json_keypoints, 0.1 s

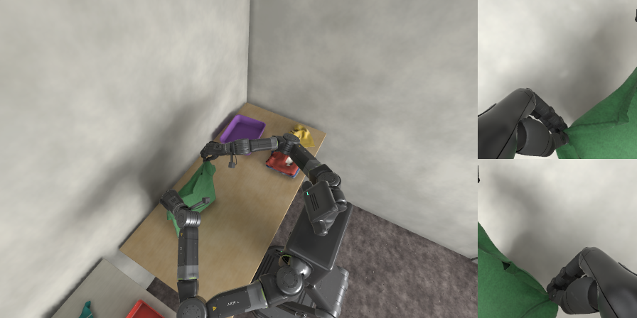R 596 -108 383, 45 16 -88, 83 29 47, 0, tips 14 43 124, 22 49 125, 4 51 126, -13 47 121, -28 49 109. L 596 150 382, 45 -15 -88, -83 28 -47, 0, tips 16 -38 125, 22 -52 126, 6 -51 127, -13 -47 122, -27 -49 109. Base. Camera 76 456 1383, 30 -52 -80, -87 -50 0
{"right": {"points": [542.4, -127.1, 488.7, 587.7, -110.8, 378.4, 604.3, -104.9, 387.8], "thumb": [14.0, 43.0, 124.1], "index": [21.6, 49.1, 125.3], "middle": [4.1, 51.2, 125.7], "ring": [-12.9, 46.7, 121.4], "little": [-27.8, 49.4, 109.5]}, "left": {"points": [542.1, 168.0, 487.9, 587.5, 152.4, 377.4, 604.2, 146.8, 386.9], "thumb": [16.0, -38.1, 125.5], "index": [21.8, -52.1, 126.2], "middle": [5.8, -51.4, 127.3], "ring": [-12.6, -47.0, 121.8], "little": [-27.1, -49.0, 109.3]}, "base": [0.0, 0.0, 0.000]}

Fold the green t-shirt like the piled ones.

{"right": {"points": [566.4, -132.5, 510.8, 617.2, -115.0, 403.1, 633.4, -109.6, 413.5], "thumb": [19.4, 74.6, 107.8], "index": [18.8, 30.8, 116.7], "middle": [4.8, 41.2, 120.0], "ring": [-12.9, 47.2, 121.7], "little": [-27.7, 50.3, 109.4]}, "left": {"points": [565.7, 166.6, 509.7, 616.9, 149.7, 402.1, 633.2, 144.5, 412.5], "thumb": [19.4, -74.9, 106.8], "index": [18.8, -30.7, 116.1], "middle": [4.5, -38.9, 120.1], "ring": [-12.6, -47.7, 121.8], "little": [-27.5, -49.3, 109.3]}, "base": [0.1, -0.1, 0.000]}
